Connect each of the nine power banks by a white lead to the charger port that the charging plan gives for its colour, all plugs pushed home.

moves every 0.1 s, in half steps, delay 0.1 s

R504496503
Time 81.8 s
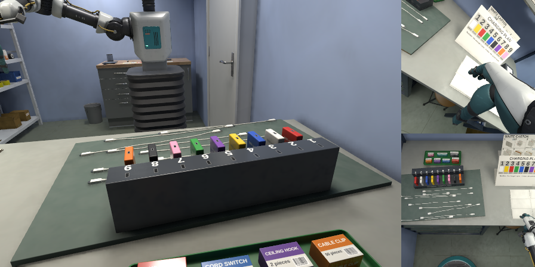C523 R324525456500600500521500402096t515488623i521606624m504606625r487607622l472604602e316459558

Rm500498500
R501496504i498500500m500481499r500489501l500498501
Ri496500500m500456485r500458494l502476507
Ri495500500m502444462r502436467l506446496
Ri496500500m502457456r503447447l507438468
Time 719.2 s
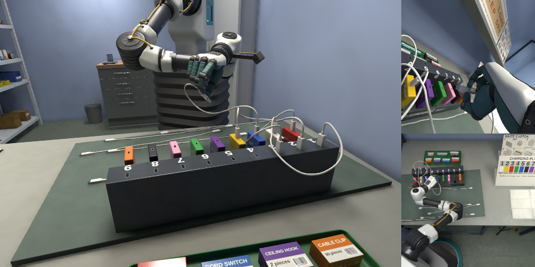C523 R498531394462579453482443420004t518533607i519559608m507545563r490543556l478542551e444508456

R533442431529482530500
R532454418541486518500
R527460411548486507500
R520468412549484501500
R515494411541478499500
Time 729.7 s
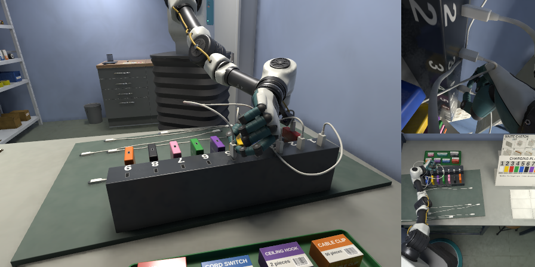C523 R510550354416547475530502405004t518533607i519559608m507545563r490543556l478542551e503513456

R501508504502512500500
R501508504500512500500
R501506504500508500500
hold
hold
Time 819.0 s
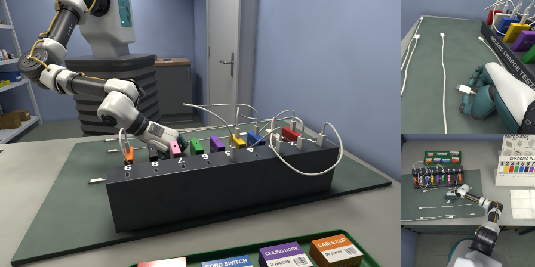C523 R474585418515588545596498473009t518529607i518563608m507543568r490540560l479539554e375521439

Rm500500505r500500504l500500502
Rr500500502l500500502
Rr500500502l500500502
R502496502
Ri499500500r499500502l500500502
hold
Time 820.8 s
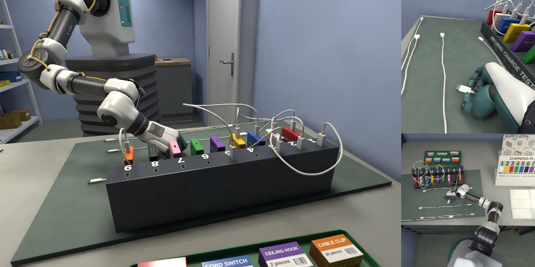C523 R474584418515588545596498473004t518532606i519559608m507543571r490540563l479539557e375521440

Ri501492496m500500497
Rm500500497r500500497
Rm500500497r500501497l500500498
hold
Ri501491496m500500497r500501497l500500498
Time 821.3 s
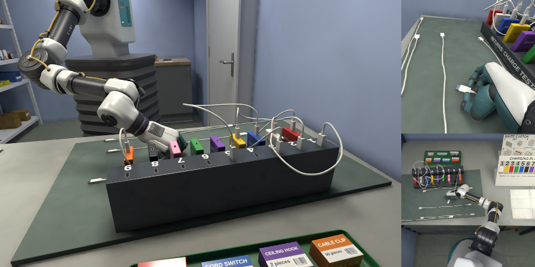C523 R474584418515588545596498473004t518533606i519559608m507543566r490541559l479540553e375521440

hold
R499496504
R499492504m500501498r500501498l500501499
R500488502
R502482500
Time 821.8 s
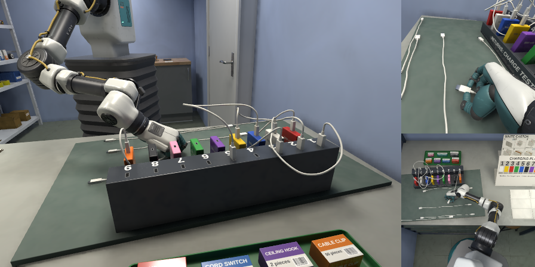C523 R474584418515588545596498473004t518533606i518559608m507544563r490542557l478541551e375520439

R502482502
R500486502
R499492504
hold
hold
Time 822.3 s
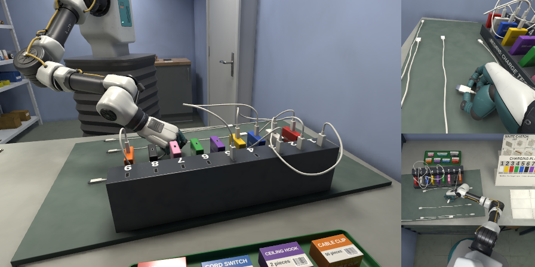C523 R474581418515588545596498473004t518533606i518559608m507544563r490542556l478541551e374519438

hold
Rt501514493i502486492m500500501r500501500
Rt502522487i504479486
Rt503524485i504478484l500501500
Ri503477483
Rt503525484m500501499
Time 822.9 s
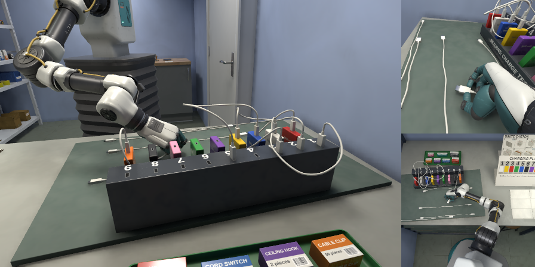C523 R474581418515588545596498473004t517533607i519559609m507544564r490543556l478542551e374519438

hold
hold
R498478502500500502500
R494460501499500506500
R479460502493504517500
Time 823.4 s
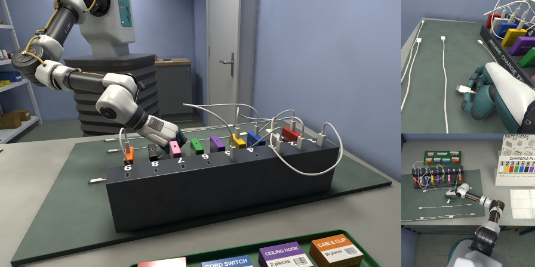C523 R473578418513589544596499473004t517533607i519559609m507545563r490543556l478542551e372516436

R465474504488508530500
R455482502483514537500
R454482495477520538500
R459474490471524533500
R465466489469528525500
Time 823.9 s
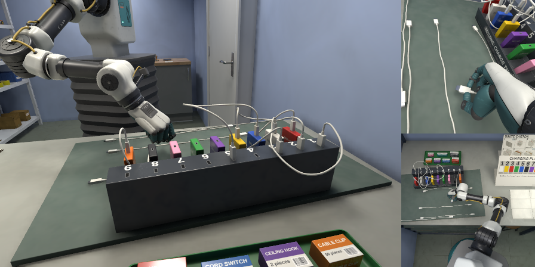C523 R462573416492595529588520458004t517533607i519559609m507545563r490543556l478542551e367510433

R476462489471528515500
R483464491474526509500
R491468492479520504500
R494476497486514501500
R498484500492508500500
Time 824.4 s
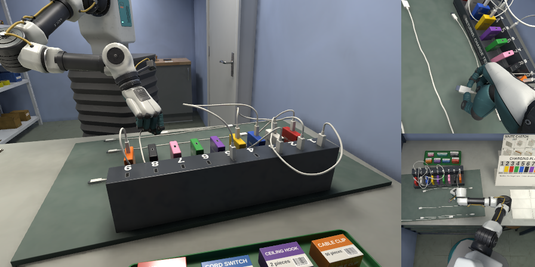C523 R457565413489599511577516438004t517533607i519559609m507545563r490543556l478542551e363506432

hold
hold
hold
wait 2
B505503500
B515507500
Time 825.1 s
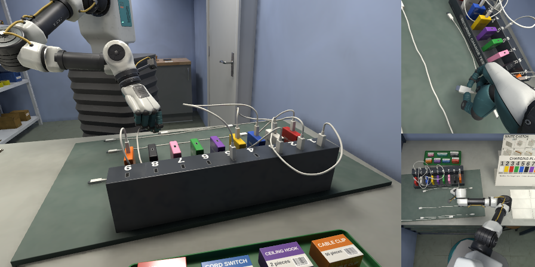C523 R457564413489599510576515436004t517533607i519559609m507545563r490543556l478542551e364506432

B525512500
B534517500
B541521500
B545522500
B545522500
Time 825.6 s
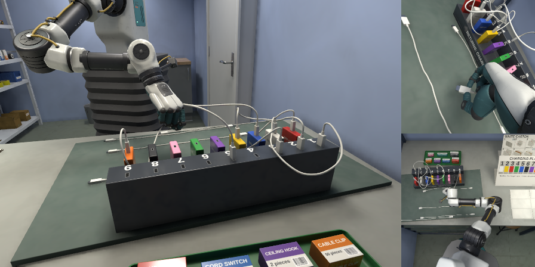C523 R479564417489599510576515436004t517533607i519559609m507545563r490543556l478542551e385507436

B543522500
B540520500
B534517501
B526513501
B516508500
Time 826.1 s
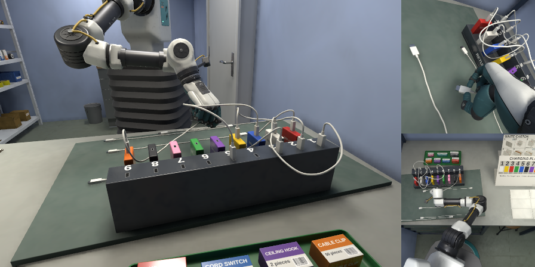C523 R502565422488599510576516437004t517533607i519559609m507545563r490543556l478542551e407506440

hold
hold
hold
hold
hold
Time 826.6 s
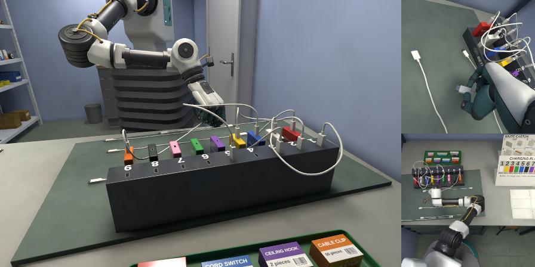C523 R502565422489599510576515437004t517533607i519559609m507545563r490543556l478542551e408506440

hold
hold
hold
hold
hold
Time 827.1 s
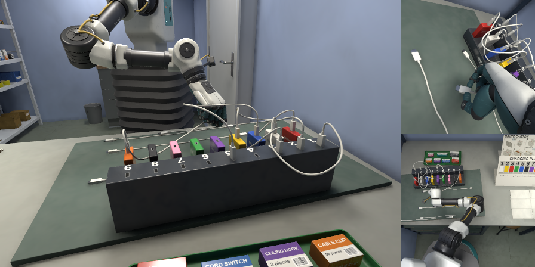C523 R503565422489599510576515437004t517533607i519559609m507545563r490543556l478542551e408506440

hold
hold
R496490489491502504500
R491482474480502508500
R483472460469504513500
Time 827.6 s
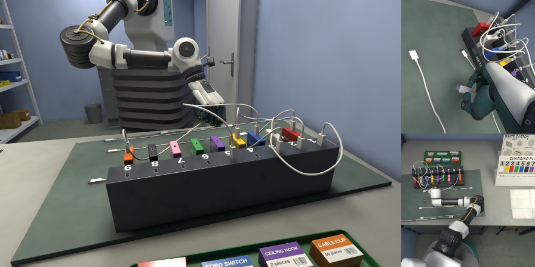C523 R501563419486599504575513435004t517533607i519559609m507545563r490543556l478542551e409506440

R477464451463506515500
R471452446456510518500
R468444445454514520500
R463436450454518518500
R461430456454520518500
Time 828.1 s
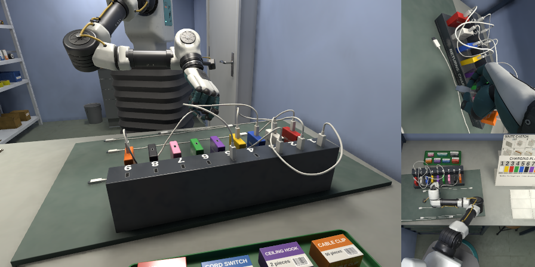C523 R493551404470591472567499426004t517533607i519559609m507545563r490543556l478542551e410509442

R458422462452522515500
R455420469454526516500
R452416475455528514500
R452418473461532513500
R465428449477532512500
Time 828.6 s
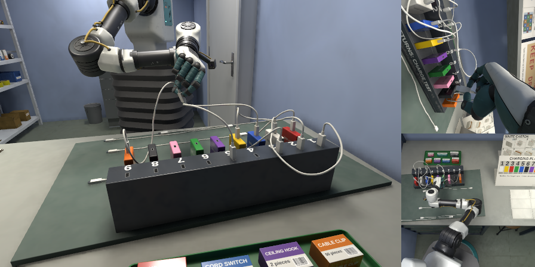C523 R480531395451571450551476417004t517533607i519559609m507545563r490543556l478542551e413513443

R481442419493532513500
R491456397513528508500
R494464389528524501500
R486460388534522492500
R478462390534522482500
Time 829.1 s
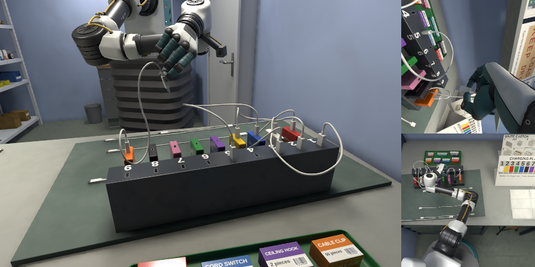C523 R476520371438573472530489405004t517533607i519559609m507545563r490543556l478542551e423500433

R474486398523516476500
R479522405509508473500
R484560420494500477500
R489582437487494481500
R495584460486492489500
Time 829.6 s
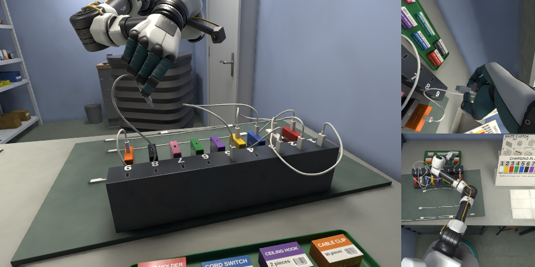C523 R471528349451585481522491403004t517533607i519559609m507545563r490543556l478542551e424495431

R498576477491494494500
R502564490494496497500
R503554496
R504540501
R502528502
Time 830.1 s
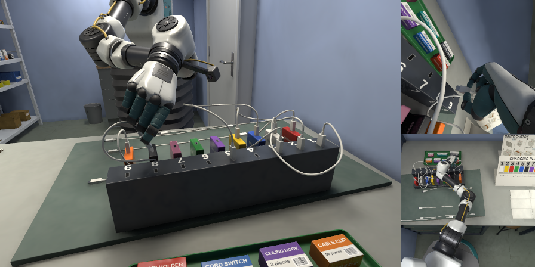C523 R471544345454586476524486404004t517533607i519559609m507545563r490543556l478542551e428506436

R500512502
R500502502
hold
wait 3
R497494504
hold
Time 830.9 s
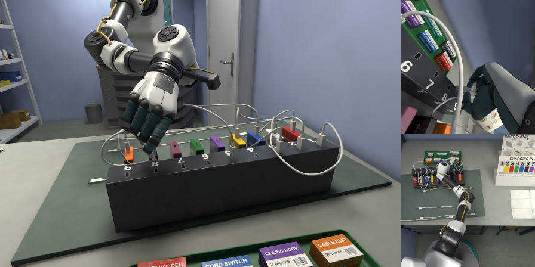C523 R471546344454586476524486404004t517533607i519559609m507545563r490543556l478542551e428507436

hold
R499496504
hold
hold
R502496502499500506500
R504498501495500513500
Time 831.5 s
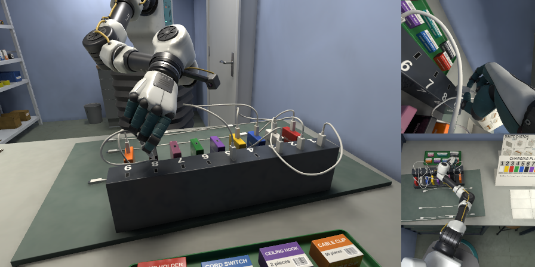C523 R471545344453585476524486404004t517533607i519559609m507545563r490543556l478542551e429507436

R508500501494500523500
R509500504493502529500
R511500504492502533500
R512500502489502535500
R510502502489500537500
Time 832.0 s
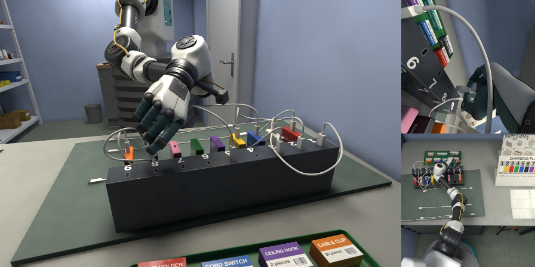C523 R472546344434570472527487405004t517533607i519559609m507545563r490543556l478542551e445514442

R509502504489500535500
R509506504492500531500
R507510503493500527500
R505510505494500519500
R501508504496500511500
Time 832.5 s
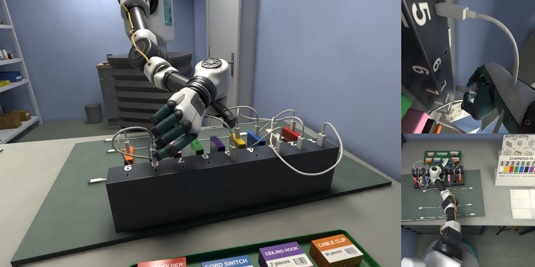C523 R474548344419549468530488405004t517533607i519559609m507545563r490543556l478542551e458515446

R499502504497500506500t505525484
hold
hold
hold
hold
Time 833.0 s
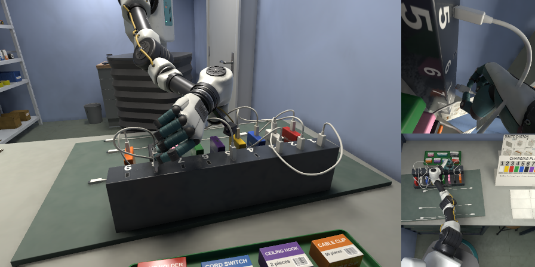C523 R474549344417546468530488405004t519533607i519559609m507545563r490543556l478542551e460515446

hold
R497494504
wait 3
R497496506510500502500
R497496506518500501500
R497494504522500502500
R497496504522500502500
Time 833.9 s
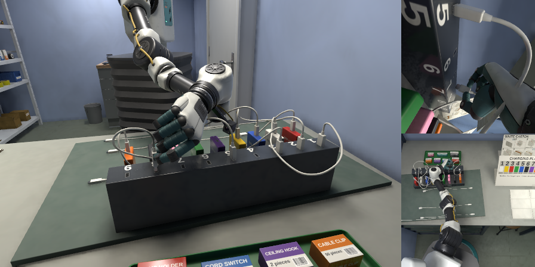C523 R474549344417548472530495405004t519533607i519559609m507545563r490543556l478542551e461513445

R497496504516500501500
hold
hold
hold
Rt502525483
hold
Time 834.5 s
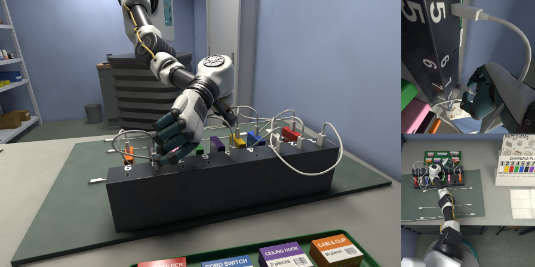C523 R474549344417550476530504405004t519533607i519559609m507545563r490543556l478542551e462512445

R499494504
hold
R499496504
R497498504
R497500504
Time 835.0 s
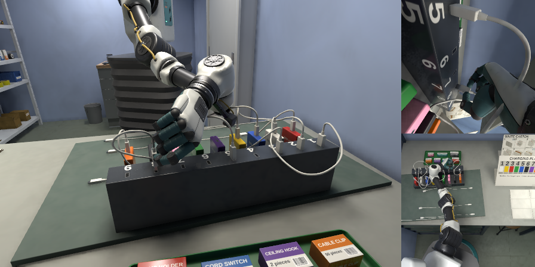C523 R474549344417550476530504405004t519533607i519559609m507545563r490543556l478542551e462512445

hold
R499498504
hold
hold
hold
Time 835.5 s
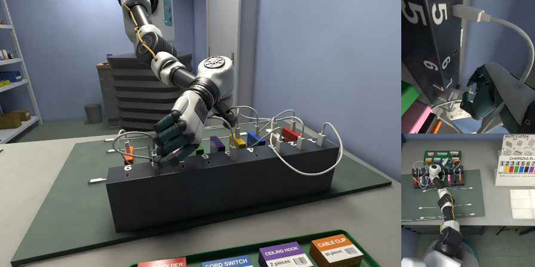C523 R474549344417550476530504405004t519533607i519559609m507545563r490543556l478542551e463511445

R497498506
R497500506
hold
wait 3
R497500506498500500500
R497502506496500499500
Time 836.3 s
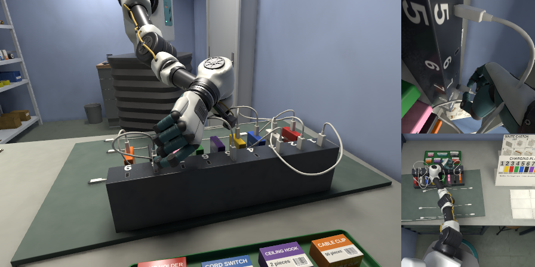C523 R474550344417550476530504405004t519533607i518559609m507545563r490543556l478542551e463512445

R497500506496500499500
R499500506
hold
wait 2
R499502504t501525483
R499504504500502500500
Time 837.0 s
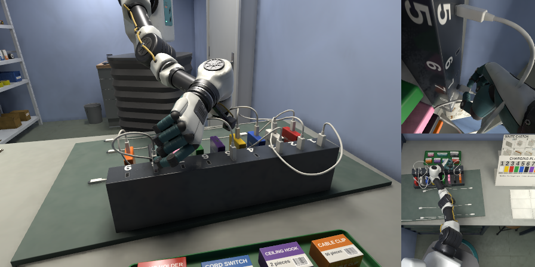C523 R474550344417550475530502405004t519533607i518559609m507545563r490543556l478542551e462512445

R499504504500504500500
R497504506500506500500
hold
R497502506
R497504506
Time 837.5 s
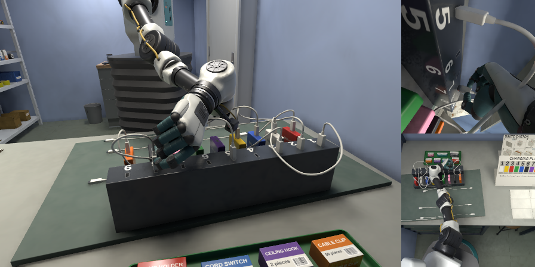C523 R474551344416550477527501404004t516533607i518559609m507545563r490543556l478542551e466510445

hold
hold
R497504507
hold
hold
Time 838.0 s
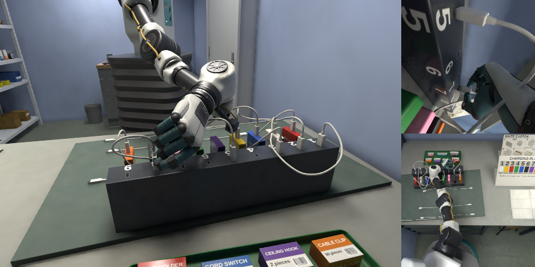C523 R474551344416550477527501404004t516534607i518560609m507545563r490543556l478542551e466510445

R497504507498502500500
R494504509496502499500
R494504509492500499500
R494506509492500499500
R494506509494500499500
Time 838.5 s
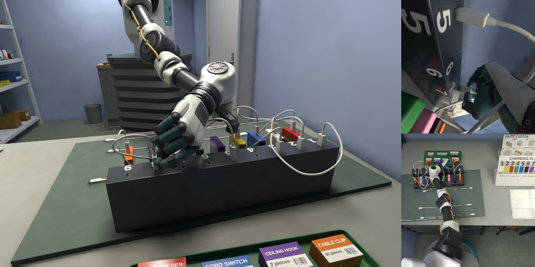C523 R474551344417550475527497404004t515534607i518560609m507545563r490543556l478542551e464511446

R496504509
hold
R495504507500500500500
hold
hold
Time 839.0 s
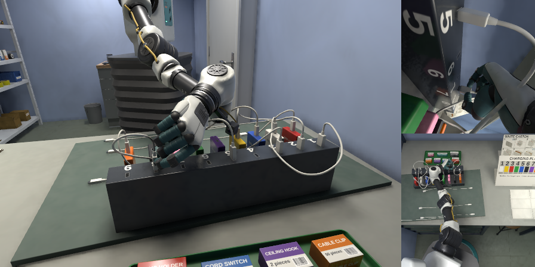C523 R474551344417549474527494404004t516534607i518560609m507545563r490543556l478542551e463512446

R497496506
R497498507t504519488i504481487
Rt501507497i501493497
Rt500499500i500501500
Rt500496501i500503500
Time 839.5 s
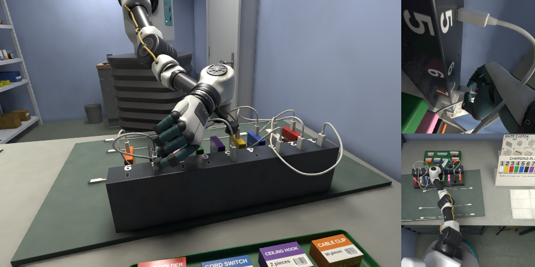C523 R474551345417550474527494404004t516534607i518560609m507545563r490543556l478542551e463513446

Rt500494501i500505500
Rt500493500i499506499m500499505r500499502l501498502
Rt501497499m500498507r500498506l500499503
Rt501500499i499502499m500499508r500499505l501498506
Ri500499499m500499507r500499503
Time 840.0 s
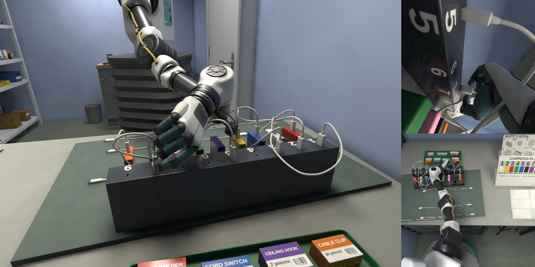C523 R474551345417550474527495404013t516527607i517567608m507544568r490541560l478540553e463513446

Rt501501500r500500502l500500502
Rr500500502l500500502
Rr500500502
Rm499500501r500500502l501499503
Rr500500502l500500501
R497486504l500500501
R497472506r500499501
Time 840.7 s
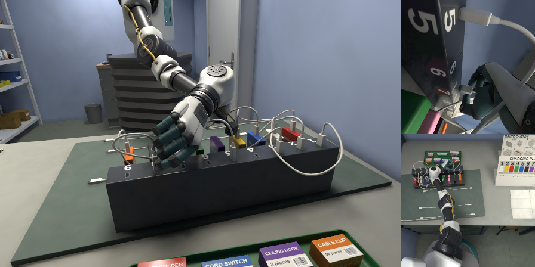C523 R474551345417549474527495404011t517528607i517566608m506543574r490541565l479539559e463513446

R495468503498500500500r500499501
R490480498
R490490498
R492496500
hold
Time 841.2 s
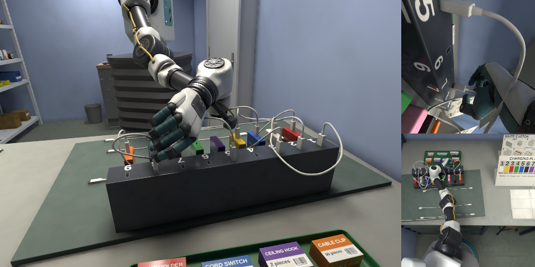C523 R473547344417549474527494404011t517528607i517566608m506543574r490540566l478539559e460513445

hold
hold
R499496504t500505499i500495500
hold
Rt500504500
R500494502t500502500i501495500
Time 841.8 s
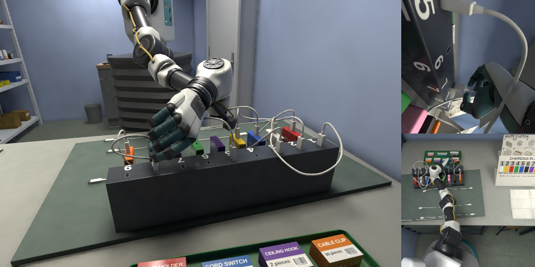C523 R473547344417549474527494404005t517533606i518562608m506543574r490540566l478539559e460513445

Ri501495500
Rt500501500i501495500
Rt500502500i500495500
Rt500503500i500495500
Rt500499500i500497500
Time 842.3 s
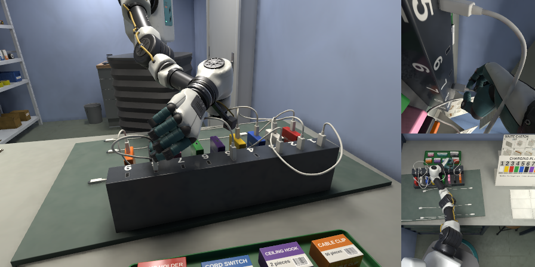C523 R473547344417549474527494404000t517534607i518556609m506543574r490540566l478539559e461513445

Rt501502498i501497498
Rt501506497i501494496m500500498r500500497l501500498
Rt501509496i501492495m501500497
Ri501493496l501500497
Rm500500497r500500497l501500497
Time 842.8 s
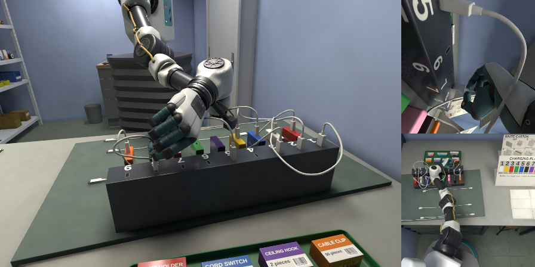C523 R473547344417549474527494404000t517534607i519554608m507543571r490540563l479539557e461513445

Rm500500497
Rm500500497r500500497l500500498
Rm500500497r500500497l500500498
R497498504
R497502504m500500497r500501497l500501498
R497508504
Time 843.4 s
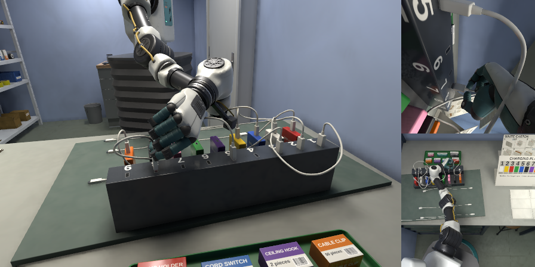C523 R473547344417549474527494404000t517534607i519554608m507543567r491540559l479539554e461513445

R499512504
R499518504m500501498r499501499l500501499
R499522504
R499524506
R499526506m500501499r500501499l500501499
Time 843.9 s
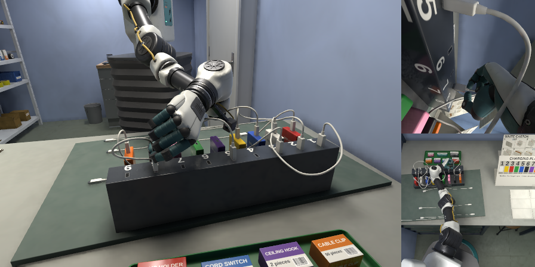C523 R473549344417549473527493404000t516535607i519555607m507544564r490541557l478541552e463512445

R499522504
R499526504
R499530504
hold
R501532506r500501500
